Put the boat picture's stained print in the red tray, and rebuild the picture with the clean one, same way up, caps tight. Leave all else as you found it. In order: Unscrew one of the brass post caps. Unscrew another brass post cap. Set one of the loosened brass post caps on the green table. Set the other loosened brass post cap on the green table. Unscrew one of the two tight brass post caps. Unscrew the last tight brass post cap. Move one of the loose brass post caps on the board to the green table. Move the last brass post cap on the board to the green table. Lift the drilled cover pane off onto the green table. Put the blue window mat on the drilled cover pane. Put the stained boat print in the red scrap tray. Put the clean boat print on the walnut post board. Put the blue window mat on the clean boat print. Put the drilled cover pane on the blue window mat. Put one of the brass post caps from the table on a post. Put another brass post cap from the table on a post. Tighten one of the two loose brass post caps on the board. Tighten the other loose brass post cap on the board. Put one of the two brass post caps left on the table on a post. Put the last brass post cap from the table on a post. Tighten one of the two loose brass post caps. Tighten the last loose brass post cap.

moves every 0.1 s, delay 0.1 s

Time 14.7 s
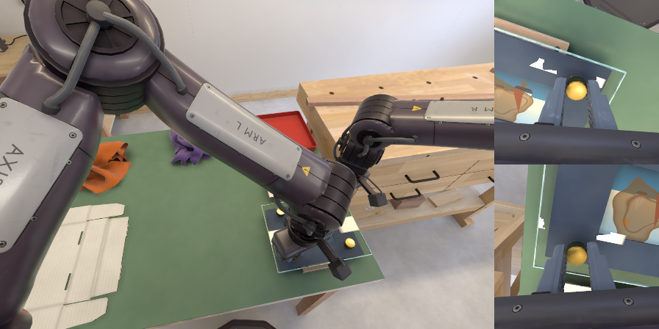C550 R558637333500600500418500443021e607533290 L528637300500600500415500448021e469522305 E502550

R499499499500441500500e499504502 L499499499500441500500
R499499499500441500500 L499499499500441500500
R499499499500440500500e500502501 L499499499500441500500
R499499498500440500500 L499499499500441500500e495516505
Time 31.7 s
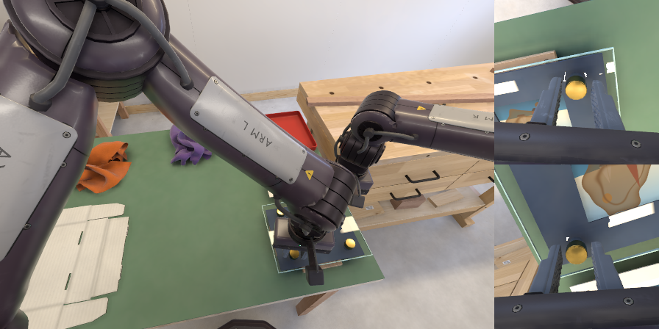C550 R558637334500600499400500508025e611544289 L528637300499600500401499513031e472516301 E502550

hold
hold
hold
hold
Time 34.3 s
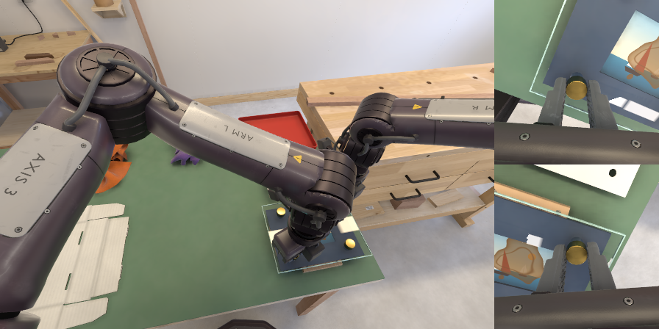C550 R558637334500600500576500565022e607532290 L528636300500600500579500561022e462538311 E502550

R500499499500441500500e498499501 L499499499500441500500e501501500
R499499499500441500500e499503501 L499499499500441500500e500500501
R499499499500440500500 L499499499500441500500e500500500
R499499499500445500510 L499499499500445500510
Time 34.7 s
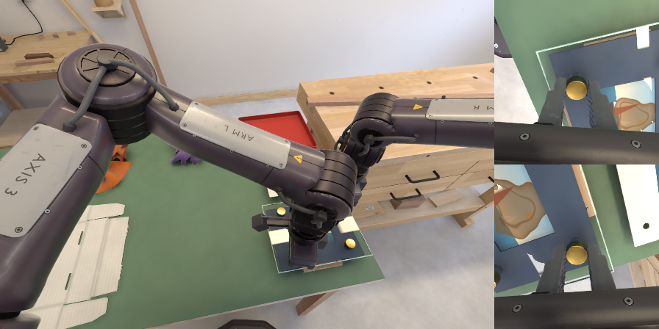C550 R558636334500600500497500600022e607532290 L529636300500600500502500600022e462538311 E502550

R500499499500466500509 L499499499500465500509e499505501
R499499499500488500500
hold
L499499499500500500500
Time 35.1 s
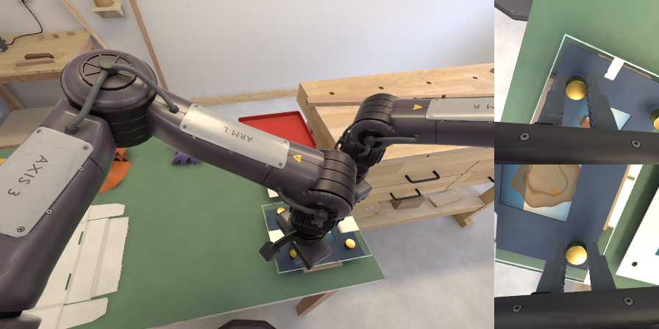C550 R558637333500600500446500584022e606531290 L529636300500600500451500587027e461540311 E502550

L499500499
R499499499500504499500 L499500499500504500500
R499499499500524499500 L499500499500525500500
R499499499500547500500 L499499499500547500500
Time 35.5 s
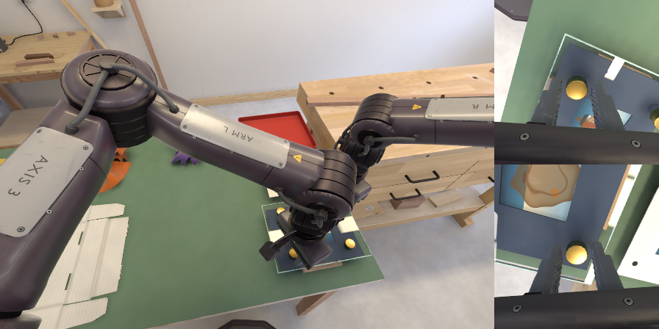C550 R558637333500600500448500586031e606531290 L528637300500600500453500588031e461540311 E502550

R500499499500557500500 L499499499500557500500e506482495
R500499499500559500500 L499499499500559500500
R499499499501559500500 L499499499500559500500
R498499499501559500500 L499499499500559500500e507481493
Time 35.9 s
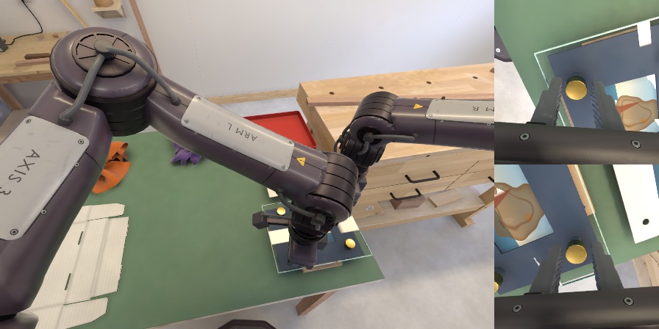C550 R558636334500600499524501597031e608535290 L528636300499600500529500596031e464533310 E502550

R499499499500560500500 L499499499500560500500
R499499499500560500500e500506501 L499499499500560499500
R499500499500559500500 L499500499500559499500e508482490
R499499499500559499500 L499499499500559500500
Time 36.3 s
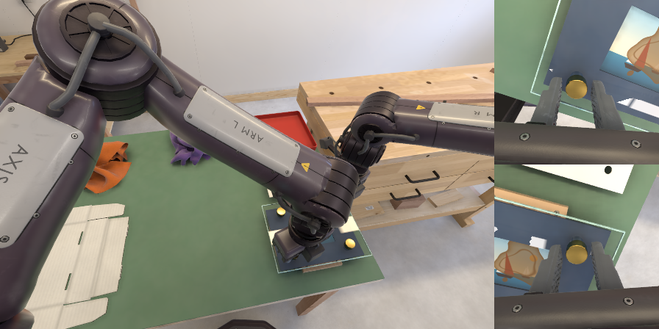C550 R558636334500600500595500531031e610539289 L528636300500600500597500526031e468522305 E502550

R499499499500559499500e500505501 L499499499500559500500e506491494
R499499499500559500500e499500501 L499499499500559500500e501499499
R499499499500559500500 L499499500500559500500e501500500
R499499499500559500500e499500501 L499499500500559500500e501501500
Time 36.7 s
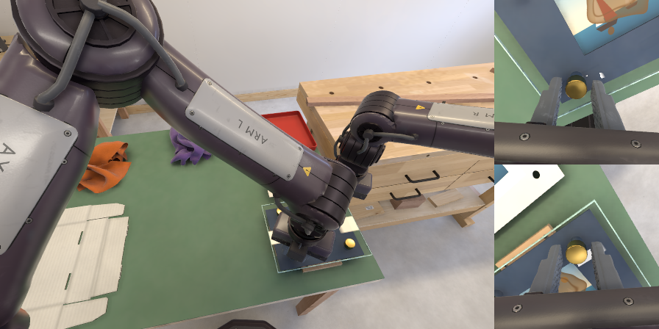C550 R558636334500600499589500455031e610541289 L528636300500600500587500450031e469520303 E502550

R499499499500560500500e498498501 L499500499500559500500e499504502
R499499499500560499500 L499500498500559500500e499504502
R499499499500559499500e498500502 L499499499500559500500e501498499
R499499499500559500500e499499501 L499499499499559500500e501498499
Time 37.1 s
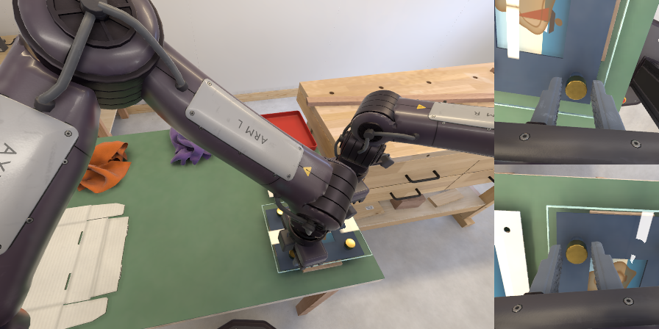C550 R558636334500600499509499400031e610541289 L528636300500600500504500400031e469520303 E502550

R499499499501559500500 L499499499499559500500e501500500
R499499499500559500500e499502501 L499500499500559500500e500502501
R499499499500559500500e498499502 L499500499500560500500e500502501
R499499499500559500500 L499499499500560500500e499502501
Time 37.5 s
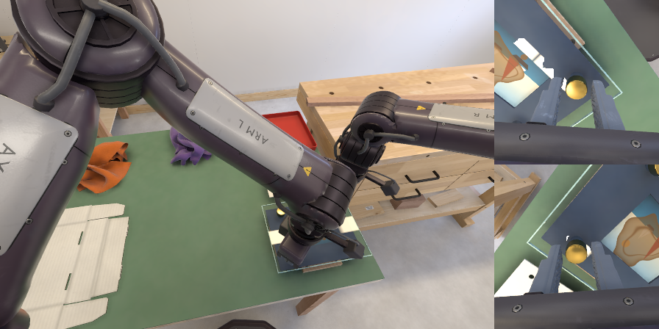C550 R558636334500600500437500422031e610541289 L528636300499600500433500426031e470520303 E502550

R499499499500560500500 L499499500500559500500
R500500499500556500469e501507500 L499499499500555500469
R500499499500534500500 L500499498500535500500
R499499498500512500500
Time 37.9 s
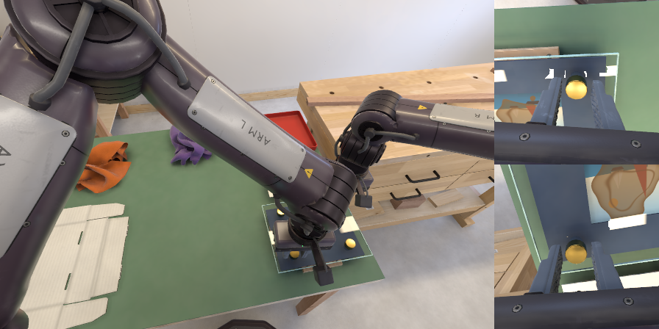C550 R558636334500600500400500499031e611543289 L528636300500600500400500504031e471517301 E502550

hold
hold
hold
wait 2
R498500499500475500500e494489504 L499500500500475500500
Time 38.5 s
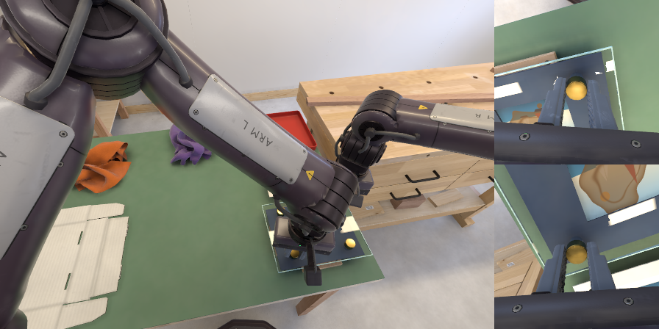C550 R558636334500600500400500510021e611543289 L528636300499600500401499515022e472516300 E502550

R498500499500450500500 L499500499500450500500
R498500499500441500500e494486503 L499500500500442499500
R499500499500440500500 L499500500500441499500
R499500499500440500500 L499500499500441500500
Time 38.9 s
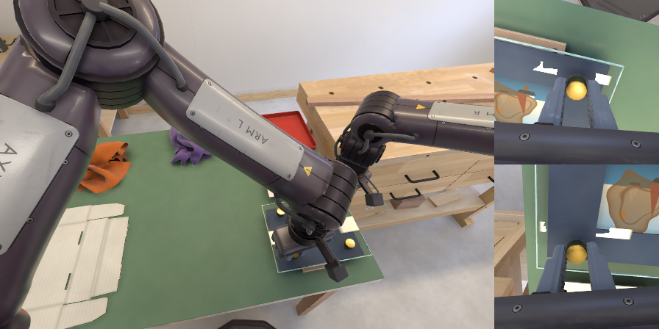C550 R558636334500600500412500453021e609538290 L528636300499600500410499457022e468521304 E502550

R499500499500440500500 L499500499501441500500
R499500499500440500500 L498500499501441500500
R499499499500441500500 L498500499500441500500
R499499499500441500500 L498500499500440500500
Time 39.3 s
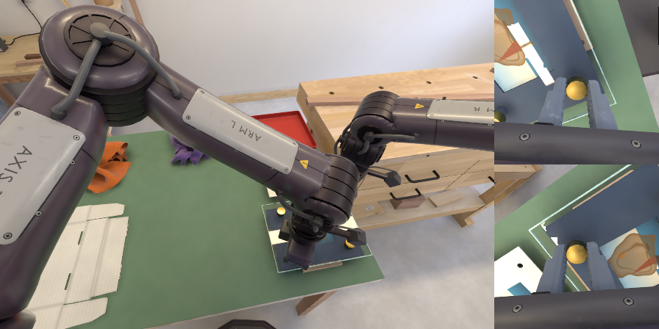C550 R558636334500600499482499402021e608535290 L528636300499600500476500403022e465530308 E502550

R499499499500441500500 L498500499501440500500
R499500499500441500500 L498500498501441500500
R499500499500440500500e499500501 L499500498500441500500e499506502
R499500499500440500500 L499500498500441500500e501501500
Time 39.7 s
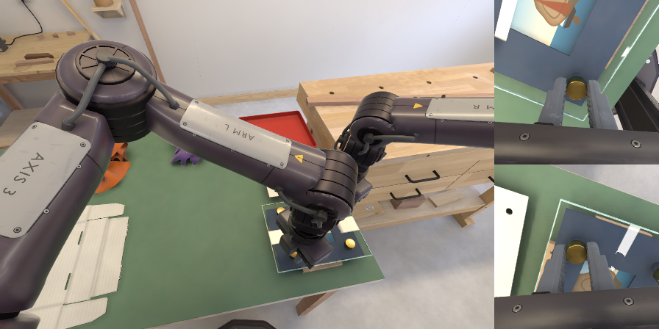C550 R558636333500600500573499432021e607532290 L528636300500600500570500429022e462538311 E502550

R499500499500441500500e499502501 L499500498500441500500e501500500
R499499499500441500500 L499500498500441500500e500500500
R499499499500441500500e499501501 L499500498500441500500e502500500
R499500499500441500500e501505501 L499500498500441500500e502498499
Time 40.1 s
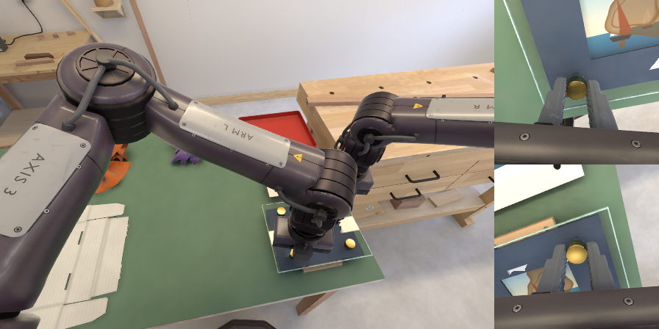C550 R558636333500600500600500504021e606532290 L528636300500600500600500499022e462538311 E502550

R499500499500441500500 L499500498500441500500e501502500
R499500499500440500500e499501502 L500500498500441500500e501502499
R499500500500441500500 L500500499500441500500e502504500
R499499499499441500500e499502501 L500500499500441500500e501499500
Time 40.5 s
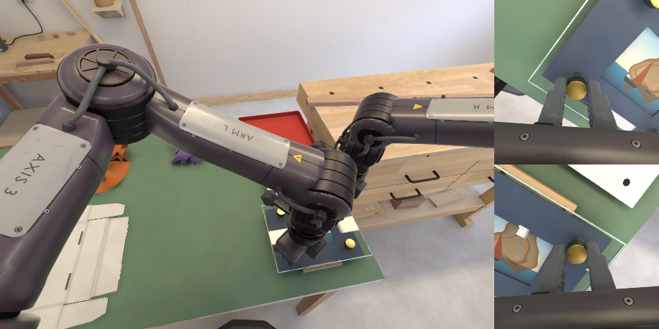C550 R558636334501600500559500581021e607532290 L528636300500600500564500577022e462538311 E502550

R499499499499441500500e500504502 L500500499500441500500e501499499
R499499499500441500500 L500500499500440500500e500499500
R499499499500444500500 L500499499501444500500
R499497499500465500500 L500498499501466500500e499502501
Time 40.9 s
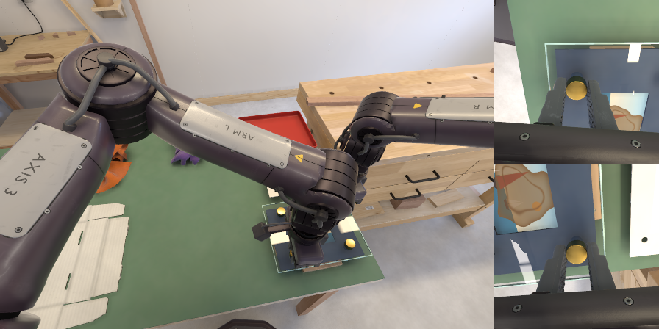C550 R558636334500600500475500597021e607532290 L528636300499600499479500598022e462538311 E502550

R499495499500488500500 L499496499500488499500e500494499
R499493499 L499493499e500489498
R499493499 L499492499e500491498
L499495499500500500500e502494498
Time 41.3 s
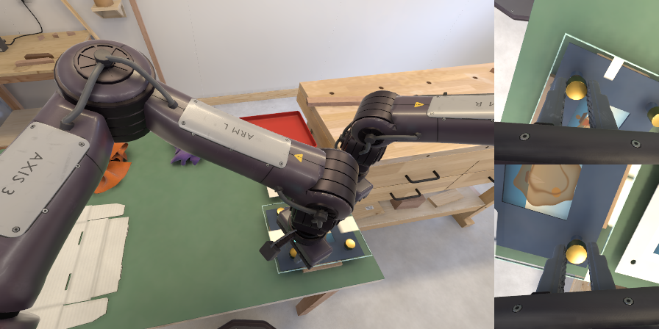C550 R558635333500600500446500584021e606530290 L528635300500600500451500587022e462536311 E502550

R499498499
hold
hold
R493497500500505500500 L493497500500505500500
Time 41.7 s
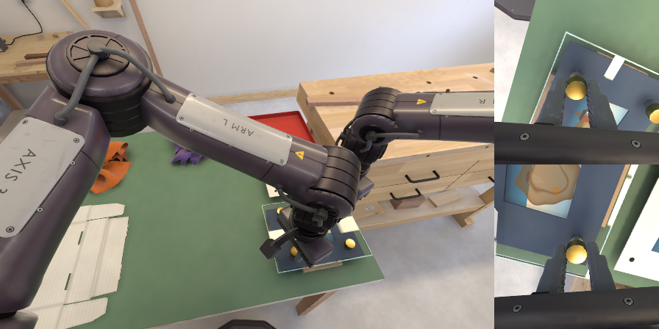C550 R558634334500600500446500584021e606529289 L528633300500600500451500587022e462535310 E502550

R484495502500511500500 L484495501500511500500
R470493504500521500500 L469494505500521500500
R456492507500532500500 L456493508500531500500
R446493509500539500500 L447493509500538500500e455479497
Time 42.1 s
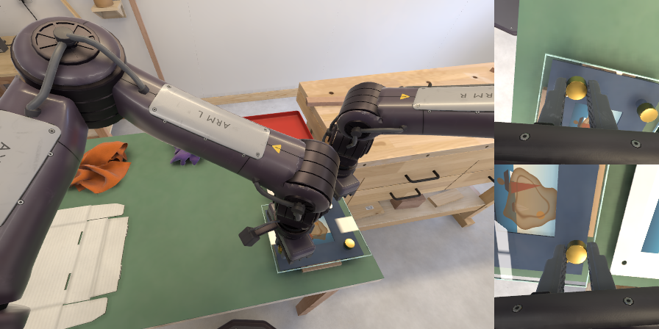C550 R548632335500600500468500595021e602529293 L519632301500600500473500596022e455532311 E502550

R442494510500543500500 L443494510500541500500e451478493
R442495510501544500500 L442495510500543500500e449482489
R442497510501544500500 L442497510500544500500e449485485
R443500509500544500500e447507518 L442500510500543501500e451488482
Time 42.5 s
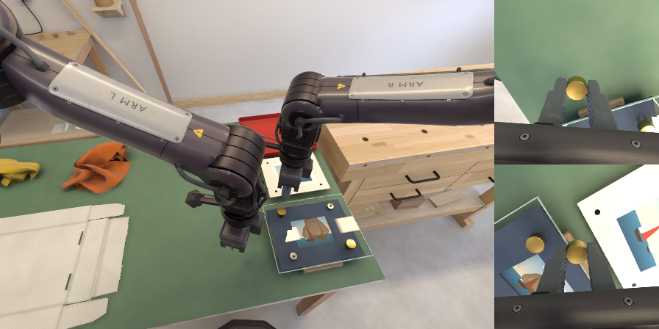C550 R524630340500600500531500595021e586533303 L495630306500600500534500594022e434523308 E502550

R442502509500545500500e443506514 L442502510500543501500e453492480
R442504510501545500500e441507509 L442504510500543500500e455493477
R444506510501543500500e442511505 L444505510500542500500e458497475
R453510508501537500500e449517501 L452509508500537500500e462510480
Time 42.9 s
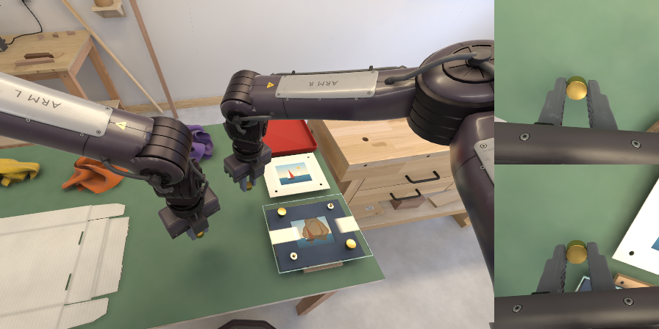C550 R499631344501600499584500555021e562536309 L470631310500600500584500554022e413519298 E502550

R463515506501529501500 L463515506500530501500e467522487
R479521504501518501500 L478521504500519501500e479530497
R492525502500509500500 L491525502500509501500e488532504
R499523500 L498523500e494529506
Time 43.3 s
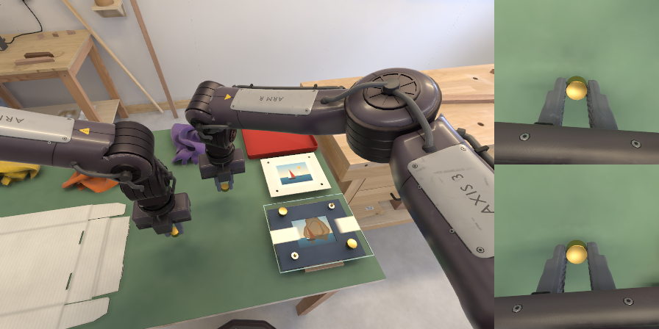C550 R485639347500600500598500520021e546544309 L456639313500600499598500520022e399526292 E502550

R501518499 L500519499e496524504
R501512498 L501512499501500500500e497518502
R501508498 L501508499e497513501
R501504498 L501504499e499509501
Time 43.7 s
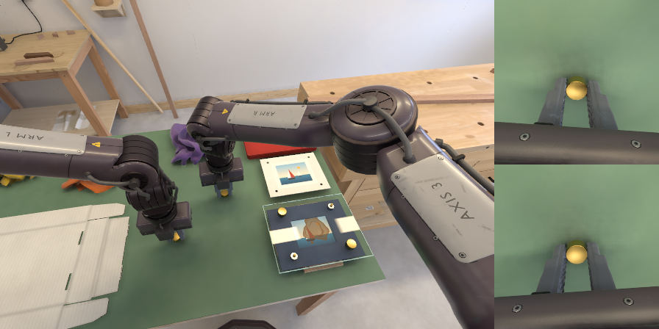C550 R484647347501600500598500519021e542549309 L455646313500600500598500519022e397537293 E502550

R501502499 L501502499e498507500
hold
hold
hold
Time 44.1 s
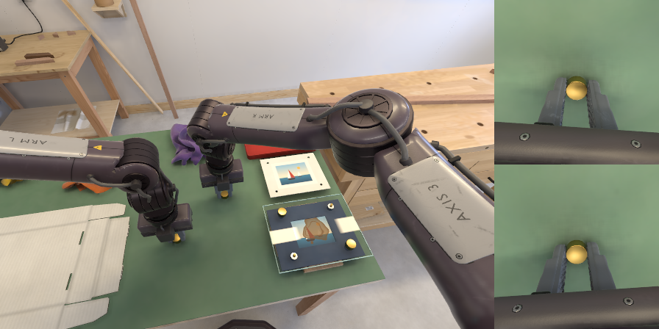C550 R484648347501600500598499519021e542550309 L455648313500600500598500519022e396540293 E502550

R502500499500500500510 L501500499500500500510
hold
hold
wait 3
R501495498 L501494499
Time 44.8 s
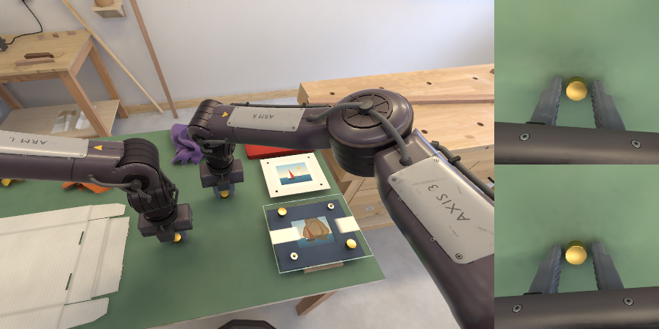C550 R485648347501600500598499519031e542550309 L455648313500600500598500519032e396540293 E502550

R501487498 L501487499e496500496
R503477497500503501500 L502477499500502500500
R507467496500507501500 L504467499500506500500
R517466492500516500509e519473501 L510466502500514501508
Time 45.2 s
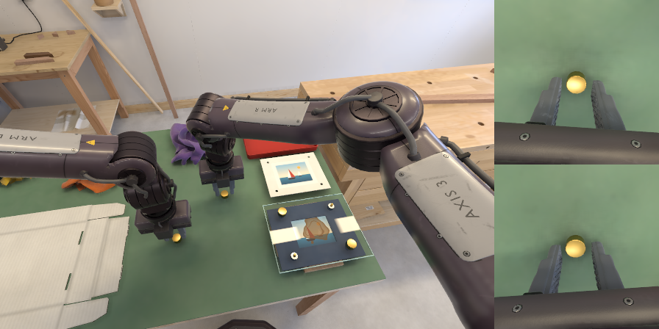C550 R485642347500600500598500518031e544547309 L456642313500600500598500517032e394539291 E502550

R531475486500530500500e532473501 L518475503500526501500
R543485481500542500500e545482500 L525485505500536500500
R551492477500550500500e552489497 L530492507500542500500
R553495475500554500500e554494493 L531495507500545500500
